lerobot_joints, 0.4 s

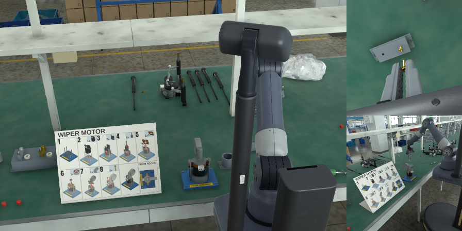R joints 9 50 74 0 48 -4, 603 -87 144, 12 -2 -99, 9 100 -1, 8. Torso joints 571. Base. Camera -940 446 1200, 84 -10 -53, -13 -99 -2
{"j1.pos": 9.1, "j2.pos": 50.4, "j3.pos": 74.2, "j4.pos": -0.1, "j5.pos": 48.1, "j6.pos": -3.8, "grip.pos": 7, "t1.pos": 571.2, "forward.pos": 0.0, "left.pos": 0.0, "turn_left.pos": 0.0}

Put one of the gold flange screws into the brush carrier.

{"j1.pos": 0.3, "j2.pos": 40.3, "j3.pos": 89.7, "j4.pos": 0.6, "j5.pos": 36.2, "j6.pos": -10.9, "grip.pos": 0, "t1.pos": 571.2, "forward.pos": 0.0, "left.pos": 0.1, "turn_left.pos": 0.0}
